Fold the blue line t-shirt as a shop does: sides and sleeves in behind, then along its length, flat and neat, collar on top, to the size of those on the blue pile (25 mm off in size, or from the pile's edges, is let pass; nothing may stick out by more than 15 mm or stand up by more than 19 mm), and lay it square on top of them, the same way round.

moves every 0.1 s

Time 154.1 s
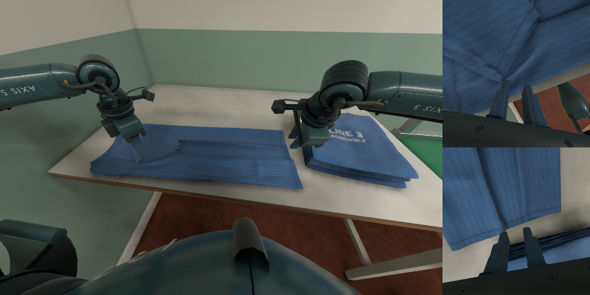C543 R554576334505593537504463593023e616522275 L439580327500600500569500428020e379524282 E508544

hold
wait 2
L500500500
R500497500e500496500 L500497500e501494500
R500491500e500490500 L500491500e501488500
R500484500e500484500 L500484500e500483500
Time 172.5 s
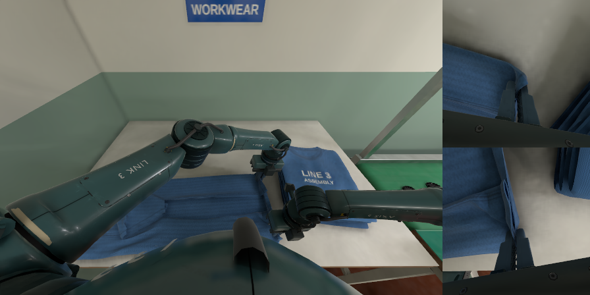C544 R543635288488599500599512508004e619554271 L539635340488599500599512508006e483552307 E508544

R500485500 L500486500
R500484500500500501500 L500484500500500501500
R500482500 L500481500
R500479500500500501500 L500479500500500501500
R500478499e504486498 L500477500
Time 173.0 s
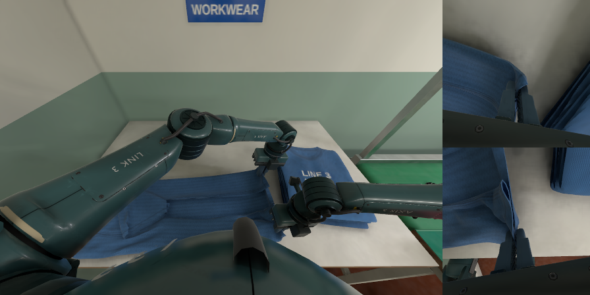C544 R543624287485599500599514508004e622550269 L539624339486599500599514508006e483546309 E508544

R500475500500500501500 L500475500500500501500
R500474500 L500474500
R500473500 L500473500500500501500
R500473500500500501500 L500472500
R500473499 L500472500500500501500
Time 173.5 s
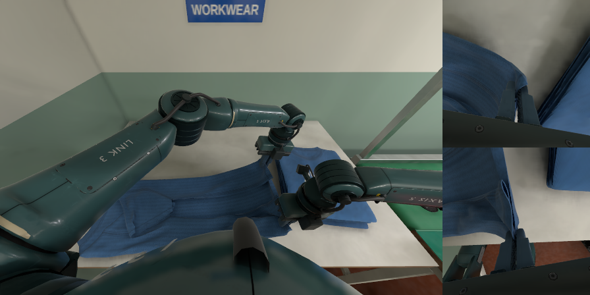C544 R543610288484599500598516508004e623543267 L539610340484599500598516508006e481538310 E508544

R500473499 L500473500
R500474500500500501500 L500474500500500501500
R500475500 L499476500
R500476500e499485499 L500477500
R500478500500500499500 L500477500
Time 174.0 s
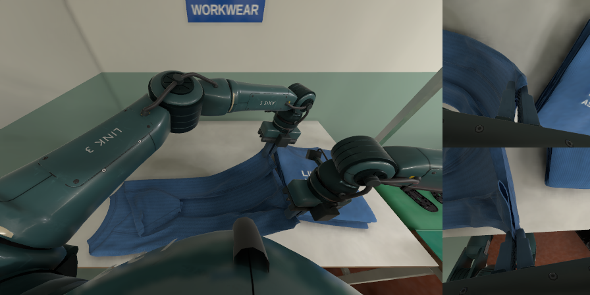C544 R543596287483599500598517508004e625536266 L539596340483599500598517509006e480530310 E508544

R500479500 L500478500499501499500
R500479500499500499500 L500478500
R500478500499500499500 L500479500500500499500
R500479500500500498500 L500479500
R500480500 L500479499500500499500
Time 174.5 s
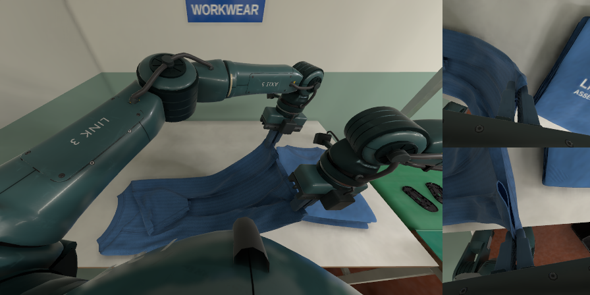C544 R543585287485599500599515508004e624530266 L539585340484599500598515508006e479524310 E508544

R500480500500500499500 L501479500500500498500
R500480500500500499500 L500480500
R500480500500500499500 L500480500500500499500
R500480500500500498500 L500481500500500499500
R500480500 L500481500500500499500
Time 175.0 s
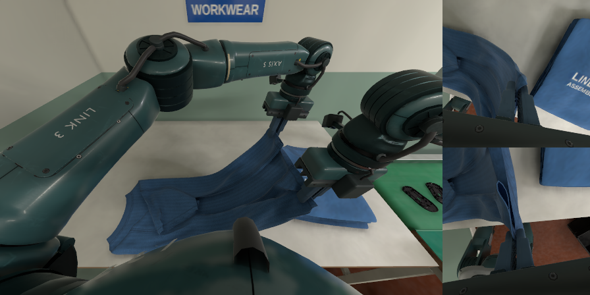C544 R543575287487599500599513508004e622525267 L539575339487599500599513508006e478519309 E508544

R500481500 L499481500500500499500
R500482500500500499500 L500481500500500499500
R500482500e496488500 L500482500500500499500
R499483500500500499500 L500484500500500499500
R500490499 L500489500500500499500
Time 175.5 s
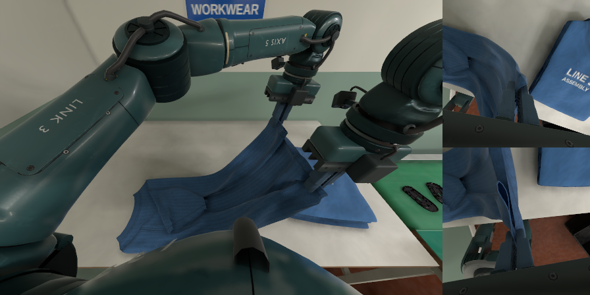C544 R543563288489599500599511508004e621519267 L539564340489599500599511508006e477514308 E508544

hold
hold
hold
hold
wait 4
R500493500 L500494500
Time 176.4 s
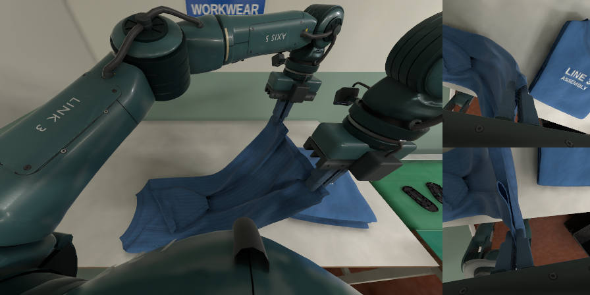C544 R543563287489599500599511508004e621519267 L539563340489599500599511508006e477514307 E508544

R500486500 L500487500
R500483500 L500483500
R500484499 L500483500
R500484500 L499484500
R500484500 L500484500
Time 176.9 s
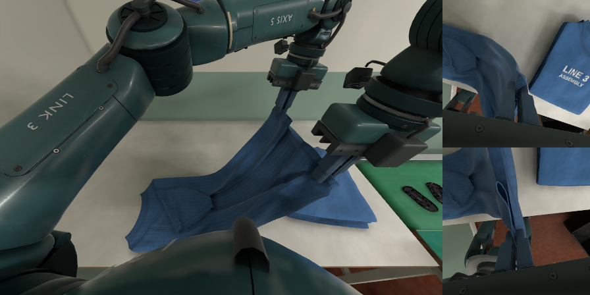C544 R543555287489599500599511508004e620516267 L539555340489599500599511508006e479511305 E508544

R499484500 L500484500
R500486499 L500486499
R500491499 L500491500
hold
hold
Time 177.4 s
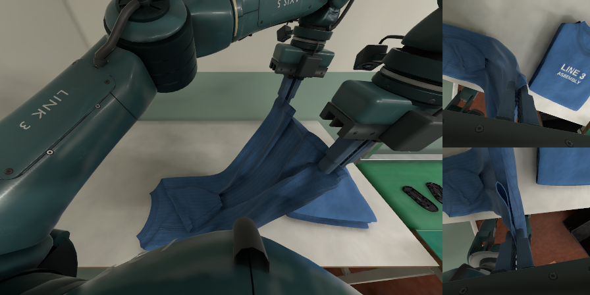C543 R543549287489599500599511508004e619513267 L539549340489599500599511508006e481509303 E508544

hold
hold
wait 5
R493503501500500498500 L493503501500500499500
R487506503 L486506502500500498500
R482507503500500498500 L482507503500500497500
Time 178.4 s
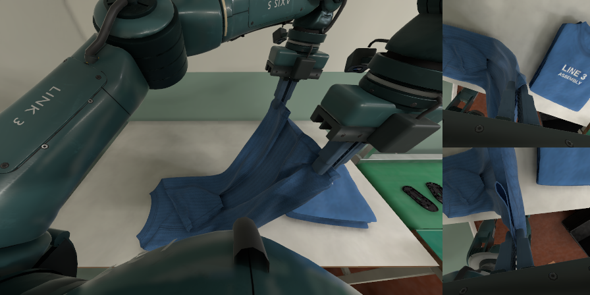C543 R540550288491600500599509508004e616512270 L536550340491600500599509508006e475508306 E508544

R482507502500500498500 L483507502500500497500
R484507501500500497500 L483507501500500498500e473496508
R483508501e484491513 L483507501500500498500
R482508500500500498500 L482507501500500498500
R482508500500500498500 L482508500500500498500
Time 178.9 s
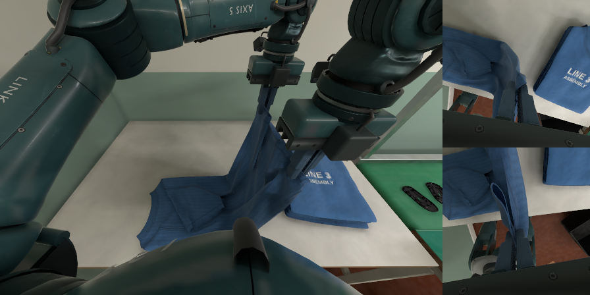C544 R531555288495600500600505508004e608508278 L527555340495600500600505508006e461507311 E508544

R481508500500500498500 L481509500500500498500
R481509499 L481509499
R481509498500500499500 L481509499500500499500
R481510498500500498500 L482509499500500498500
R481510498 L481509499500500498500
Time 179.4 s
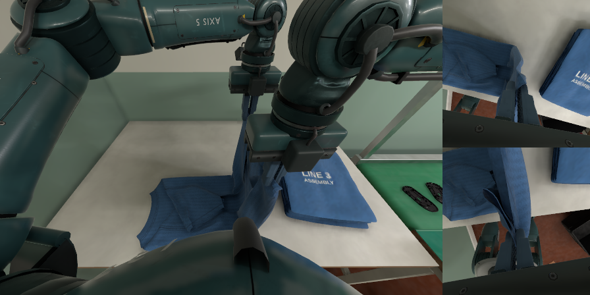C543 R521560288499600500600501508004e597506285 L516560340498600500600502508006e447508313 E508544

R481510499500500499500 L481510499500500498500
R482511499500500499500 L482512499500500498500
R482512499500500498500 L482513499500500498500
R482513499 L482513500500500498500
R482514499500500499500 L482514500500500498500
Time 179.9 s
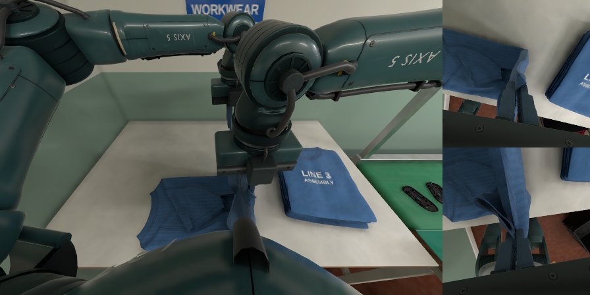C544 R511566287502600500600499508004e585506291 L507566339502600500600498508006e435511314 E508544

R483515499500500499500 L482515499500500498500
R483516499500500498500 L483515499500500498500
R483515499 L483515499500500498500
R483515499500500499500 L483515500500500498490
R483515499500500499500 L483515500500500498500
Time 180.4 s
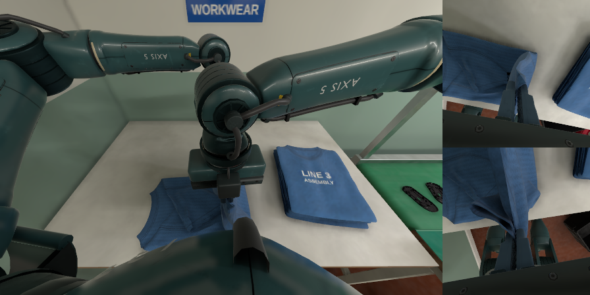C544 R502574286504600500600496508004e573508296 L497574338506600500599494508005e423516313 E508544

R483515498 L484515499500500497500
R484515499501500499500 L484515499500500497500
R484514499500500498500 L484514499500500498500
R485514499500500498500 L484514500500500498500
R485514499 L484514500500500497500
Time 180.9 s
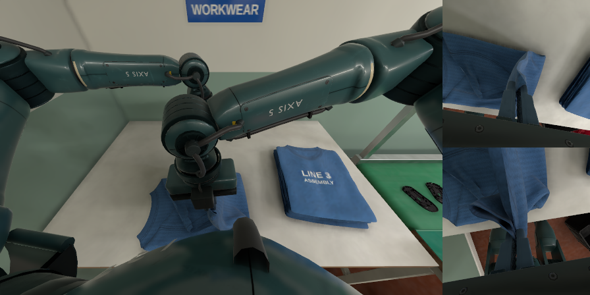C544 R493582286507600500599493508004e562511299 L488582338511599500599489508005e413521311 E508544

R485513499500500499500 L485514499
R485513499500500498500 L485514499500500498500
R485513499 L485513500500500498500
R485514499500500499500 L485513500500500497500
R486514499500500499500 L486513499501500497500e486504492
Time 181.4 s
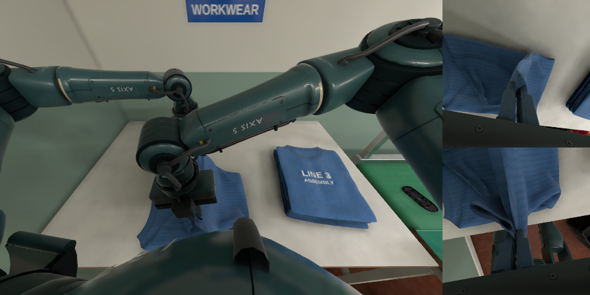C544 R486589285509600500599491508004e551515300 L481589337515599500599485508005e404526307 E508544

R487512499500500499500 L487513499e486504492
R492507499500500499500 L492508500500500499500
hold
hold
hold
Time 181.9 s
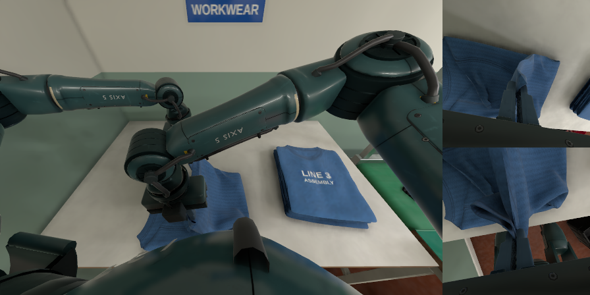C544 R481593285510599500599490508004e546517300 L477593337517599500598483508005e400527305 E508544

R500500500
hold
hold
R501500500 L502500500 B499500501
R503500501500501500500 L504500501 B499501503
R505500501 L506500502500501499500 B499502506
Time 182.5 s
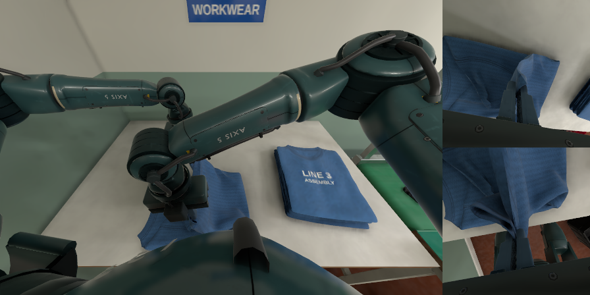C543 R482593285510599500599490507004e547517301 L478593337517599500598483508005e401527306 E508544

R506500502500502499500 L508500503500502499500 B498503508
R507500503500502499500 L511500503500502500500 B498503509
R509499503500502500500 L514499503500502500500 B497504511
R511500504500503500500 L516499504500502500500 B497504513
R512500504500503500500 L518500504500503500500 B497505515
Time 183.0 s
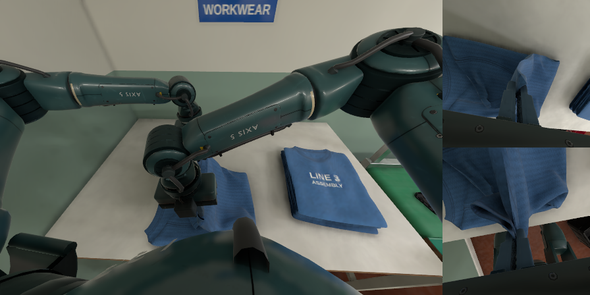C543 R487593287510599499599490503004e552516301 L485593339517599499598483504005e408527310 E508544

R513500504500503499500 L520500504501504499500 B497505517
R515500504500504499500 L522500504501504499500 B496506518
R516500504500504500500 L523500504500504500500 B495506519
R517500504500504500500 L524500504500504500500 B495507521
R519500504500504499500 L526500504500504499500 B495507522
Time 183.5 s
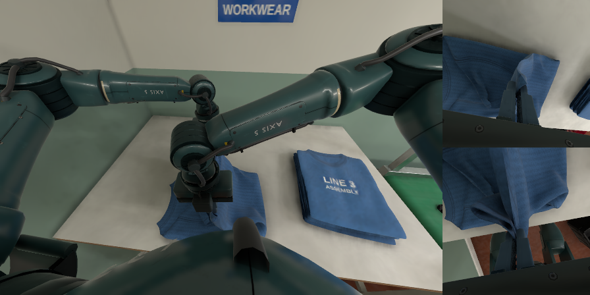C543 R495593289510599499599490496004e561516301 L497593342517599498598483496005e419528315 E508544

R519500504500504499500 L527500504500504499500 B495508523
R519500504500505500500 L527500504500504500500 B495508523
R520500504500505500500 L528499503500505500500 B495508524
R520500504500505499500 L529499502500505499500 B495508524
R520500503500505499500 L529500502501505499500 B495508524
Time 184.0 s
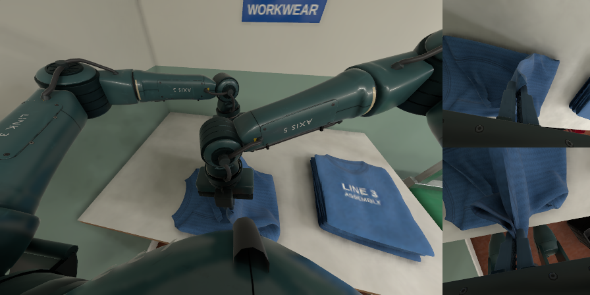C544 R506593292511599498599489487004e571515299 L512593343517598496598482487005e433529319 E508544

R520500503500505500500 L529500501501505500500 B494508524
R520500503500504500500 L529500501500504500500 B494507524
R520500501500504500500 L528500500500504500500 B495507523
R519500501500504499500e518495493 L527500500500505499500 B495507522
R518500501500505499500 L526500500500504499500 B495508522
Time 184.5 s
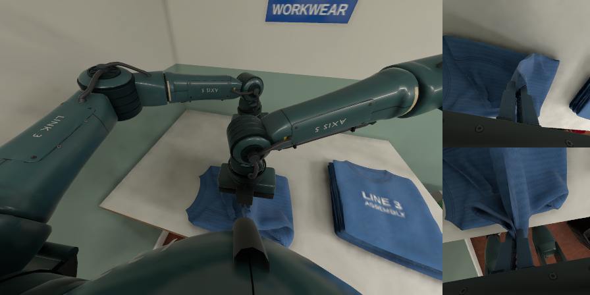C544 R516593293510599497597489479004e582514296 L527593344517598495596482479005e449530320 E508544

R517500501500504500500 L524500499500504500500 B496507521
R517500501500504500500 L523500498500504500500 B496507519
R516500501499504500500 L523501498500503500500 B496506518
R514500500499503499500 L520500498501503500500 B496505517
R513500499500503499500 L517499498501503499500 B497505515
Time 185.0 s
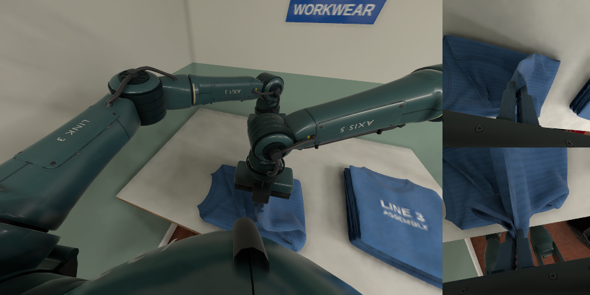C543 R525593293510599496595489472004e591514292 L539593343516599495595483472005e462532318 E508544

R512500500500503500500 L516500499500503499500 B497505513
R509500500500502500500 L514501499 B497504512
R508500500500502500500 L511500499500502500500 B498503510
R506499499 L509499499 B498502508
R505500500500501500500 L507500499500501500500 B499502505
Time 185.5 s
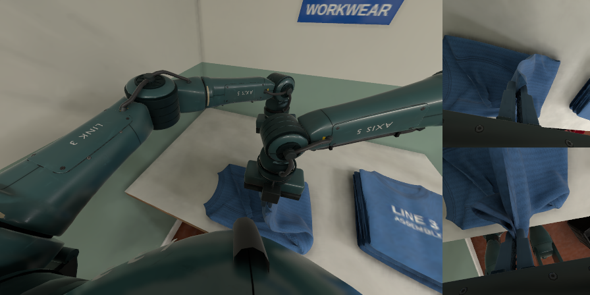C544 R529593293509599496594490469004e595514290 L546593343516598494594483469005e468533316 E508544

R503500500 L504500499 B499501503
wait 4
L500500500
hold
hold
hold
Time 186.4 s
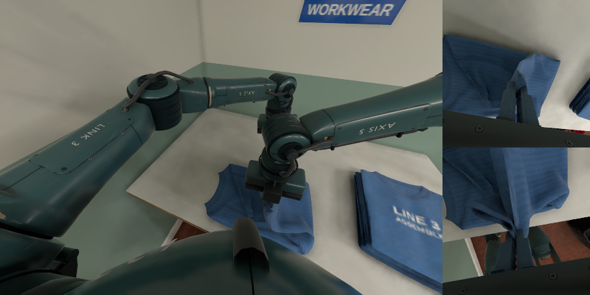C544 R530593293509599496594490468004e596514290 L546593342516598494593483469005e469533315 E508544

R492506502499500498500 L493506503499500498500
R485511505499500497500 L485511505499500497500
R481514507499500496500 L481514507498500496500
R482513506499500497500 L482514507498500496500
R483513506498500497500 L483513507498500497500
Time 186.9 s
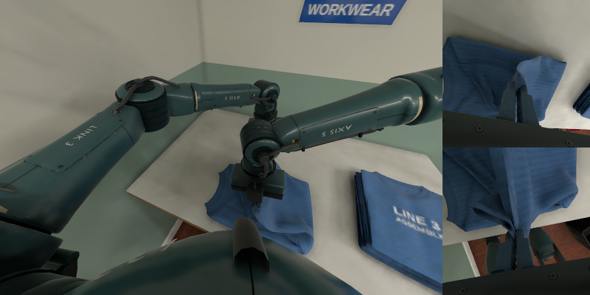C544 R524598295514599494594485469004e585517296 L540598344520598492593478469005e460537318 E508544

R483513506498500497500 L483513506499500497500
R483514506499500496500 L483513506499500497500
R484513506499500496500 L483514506498500496500
R484513506499500497500 L484513506498500496500
R484513505499500497500 L484513507499500496500
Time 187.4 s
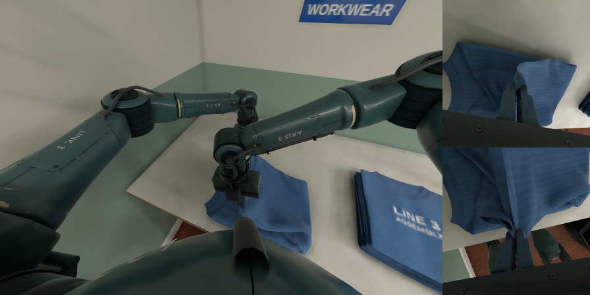C544 R515605298520598492593478469004e572522301 L531605348526596489591471470005e450542319 E508544

R484514505499500497500 L484514507499500496500
R483514506498500496500 L483514506498500496500
R483514506498500496500 L483514506498500496500
R483514506499500497500 L483514506499500496500
R484514506499500497500 L484515506499500496500
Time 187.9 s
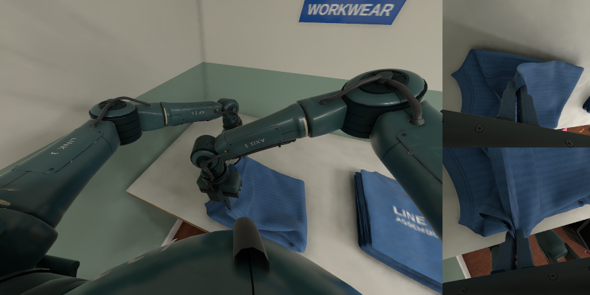C544 R506612301527596489591471470004e558529304 L522613351533593486589464471004e441548319 E508544

R484515506499500497500 L484514506498500496500
R484514505499500496500 L484514506498500496500
R485513505499501496500 L485513506498500496500
R487512505498500497500 L487512505499500496500
R488511504498500497500 L488511505499500497500
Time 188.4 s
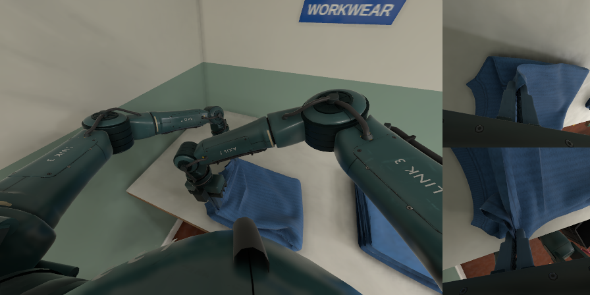C543 R497620304533593486589465470004e546536303 L514620354540590483586457472004e434554317 E508544

R489510504499500497500 L489510504499500497500
R490508504500500497500e486514497 L489509503498500497500e494505498
R491508503499500498500e489516497 L490508504499500497500e494506498
R491508503499500498500e490514496 L492507504499500497500
R492507503499500498500e491513496 L492507503499500497500
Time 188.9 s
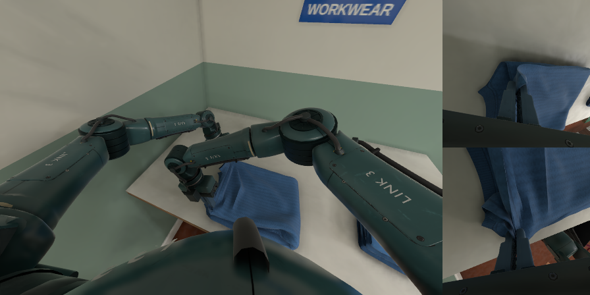C544 R491626306537591484587459471004e538544302 L508626356545587481583451473004e431558316 E508544

R493506502500500498500e491513496 L492507502499500497500
R494506502499500498500e492513496 L493506502499500497500
R494505502499500498500e490512496 L495504502499500497500
L497503501
R499501500500500499500
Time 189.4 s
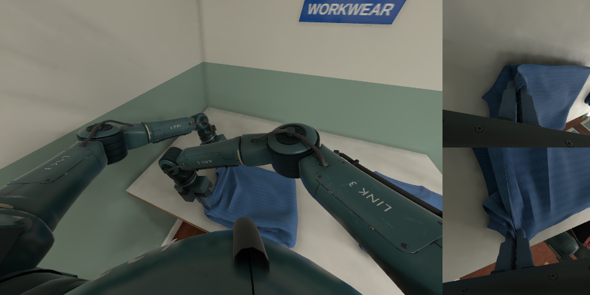C544 R488628307540590483586456472004e534550300 L505628357549585480581447474004e429560315 E508544

L500500500
R500500500
hold
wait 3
R498502501 L499502501499500499500
R497505501 L497504501499500498500
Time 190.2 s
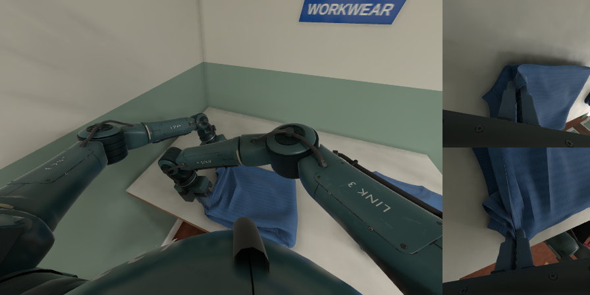C543 R488628308541590483585456472004e533550300 L504628357549585479580447474004e429561315 E508544

R496506501e496509497 L496505501499500498500
R496505501e497513497 L496505502499500498500
R496505501e499516496 L496506502499500498500
R496505502e500517495 L496506501499500497500
R496506502e499518494 L496505501499500497500
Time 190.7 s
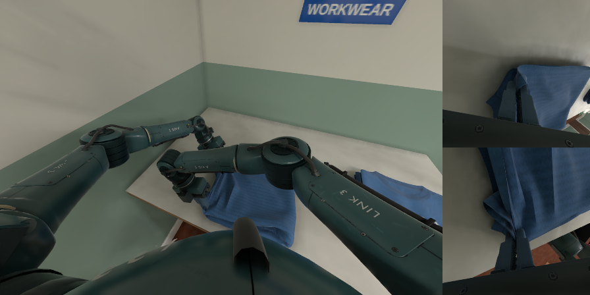C544 R485631308540590483585456472004e532557298 L502631358553582478578443475004e429563314 E508544

R497505501e499518494 L496505501
R498503500e500512496 L498503501500500499500
hold
hold
hold
R500499500500500500510 L499498501500500500510
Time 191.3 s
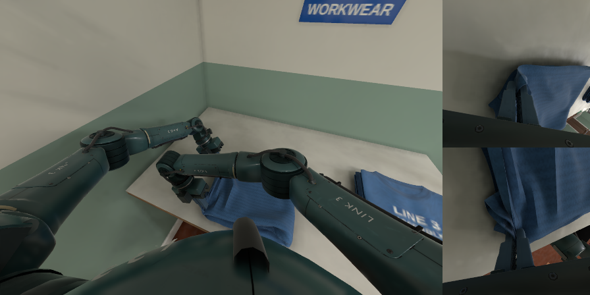C544 R485632309540590483585456472004e531562296 L501633358554581477577441475004e429565314 E508544

R499498501500500500515 L499497501500500500514
Re499504498 L499497501
R499499500500500500503
hold
hold
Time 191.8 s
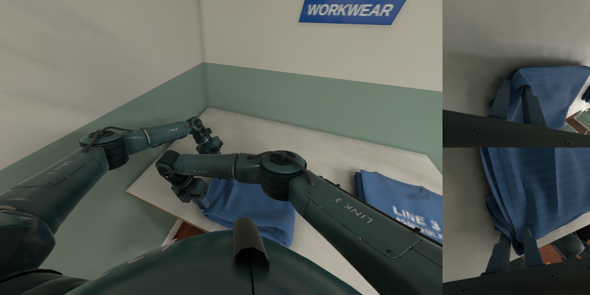C544 R484632309540590483586456472019e531563296 L501632359554581477577442475018e429564314 E508544

R498500501501500502500 L498500500500500501500
R496500502501500503500 L495500501
R493500503502500504500 L493500503501500502500
R491500503502500504500 L491500504501500503500
R491500503502500504500 L490500503
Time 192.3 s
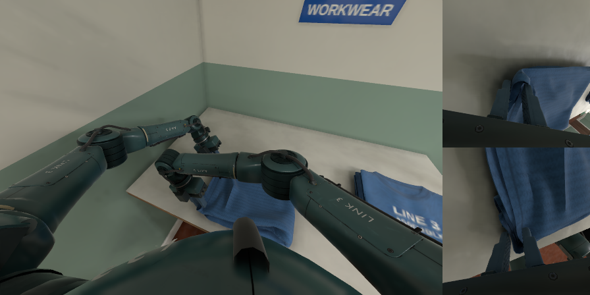C544 R481632310536592485588462471019e532563296 L498632360552583478579444474018e428563314 E508544

R491500503502500505500 L490501503501500502500
R493500503502500505500 L493501503501500502500
R495499502502500505504 L495500502501500503505
R497497502502500506500 L497498501503500507500
R498494501503500507505 L498494501505500511507
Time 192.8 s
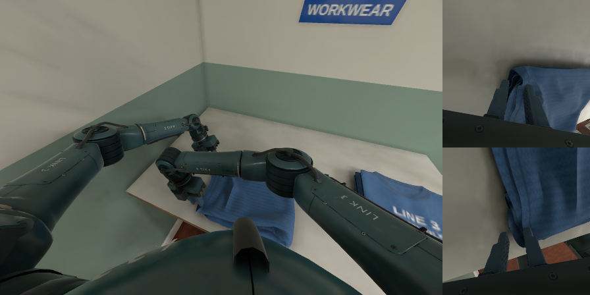C544 R478631311525596489591473470026e534562297 L494631361544588481583452472026e427561314 E508544

R499487500504500508500 L499488501506500513500
R500482500504500509504 L500483500505500513504
R502478500504500509500 L501478499505500513500
R502475500504500509503 L503474499506500513503
R503472499503500508500 L505471498506500513500
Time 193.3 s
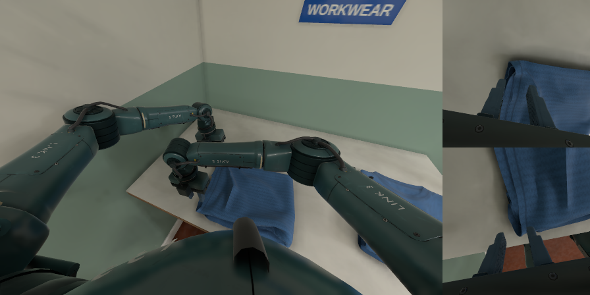C544 R478622311511599496594489468033e546558301 L495622361524597490592474469033e428549317 E508544

R504472498503500508500 L505471498505500512500
R503482498 L503481499503500507500
hold
hold
L500500500499500500500
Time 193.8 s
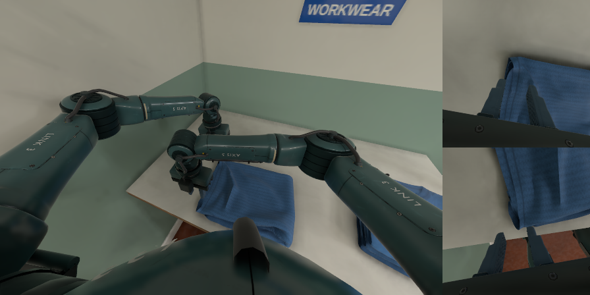C544 R479614310504600499595496468033e552555302 L496614360513599495594486468033e431543318 E508544

hold
hold
B500500499
B501496493
B503490482
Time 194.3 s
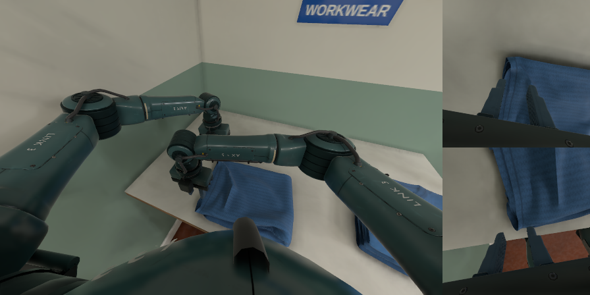C543 R480614310504600499595496468033e552556303 L496614360513599494594486468033e431543318 E508544

B505483469
B506477457
B507472447
B507468439
B508466435
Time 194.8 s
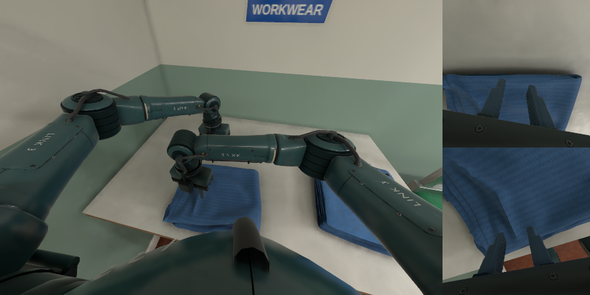C544 R480614310504600499595496468033e552555302 L496614360513599494594486468033e431543318 E508544

L500500500 B508465434
B508466436
B507469440
B507473448
B506477457
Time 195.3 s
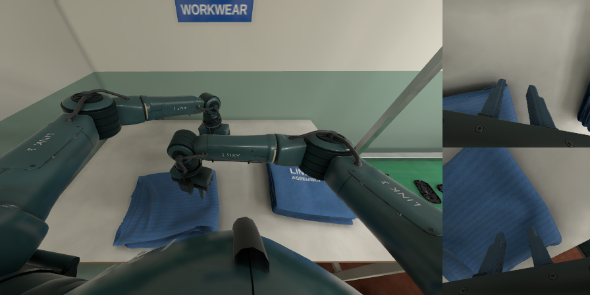C544 R479614310503600499595496468033e549556303 L496614360513599494594486468033e428543317 E508544

B504483468
B502490480
hold
hold
R499500500500500500500
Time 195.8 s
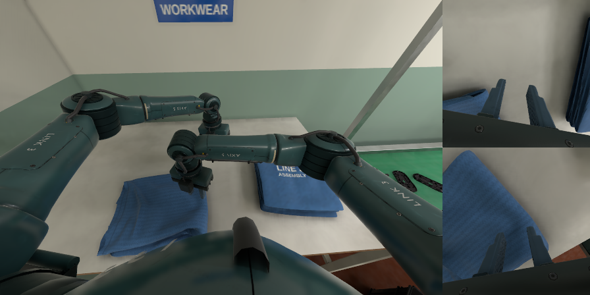C544 R479614310504600499595496468033e553556302 L496614360513599494594486468033e431543318 E508544

hold
hold
hold
hold
R504501494501496504504 L496501495501496505504
R507502487501492508508 L492502489502492510508
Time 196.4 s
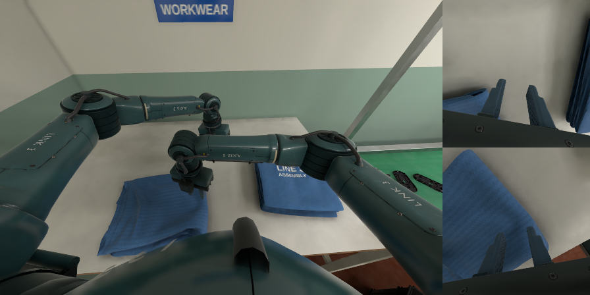C544 R480614310503600499595497469033e554556302 L496614360512599495594487469033e431542318 E508544

R510502484501490509500 L491502486502490512500
R509502484502489509504 L491502486502489512504
R509502484502490509500 L490502487502490511500
R509502484501490509504 L491502487502490511504
R509502484501490509500 L491502487502490512500
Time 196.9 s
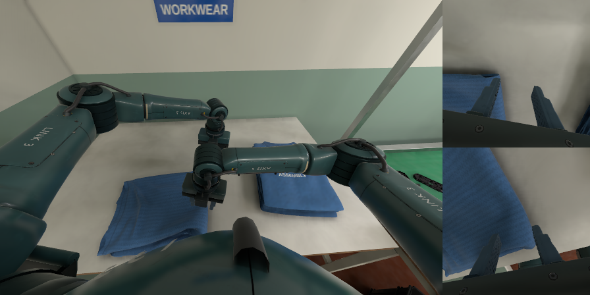C544 R485615301484599500598516489049e569560301 L490615352490599499599510489049e433538319 E508544

R509503484501490509504 L491502486502490512504
R509503484501490509500 L490502486501490512500
R508502484502490509504 L490502485501490512504
R508501483502490509500 L491501486502490511500
R508501484501490509500 L492501487502491511500
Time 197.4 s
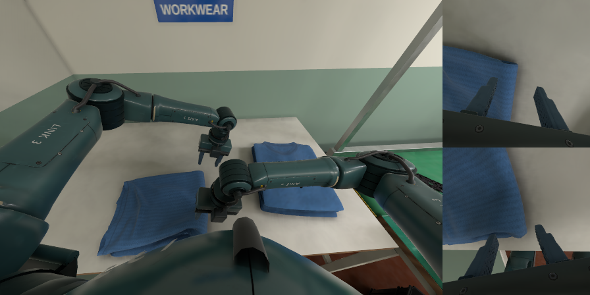C544 R490616292467594499594533508057e583564296 L485616344468595498595532508057e437536319 E508544

R506501491 L495501492501494507500
R502501497500498502500 L498501497
hold
hold
R496506502500500496496 L496507499500500496496
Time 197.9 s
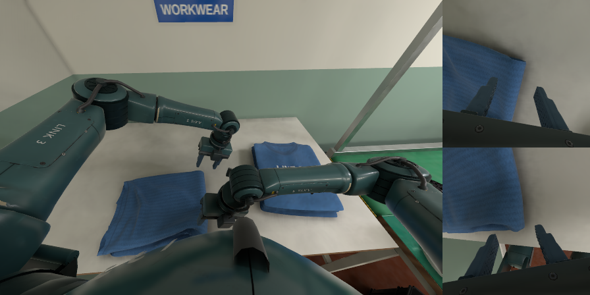C544 R491617289462593497592538513057e587565293 L483617342463593497592537514057e439536319 E508544

R491512504500500492491 L491514499500500492491
R489514504500500490500 L489516499500500491500
R491513503500500490496 L491515499500500491496
R494512502500500491500 L495514498500500491500
R497512502500500492500 L497513499500500491500
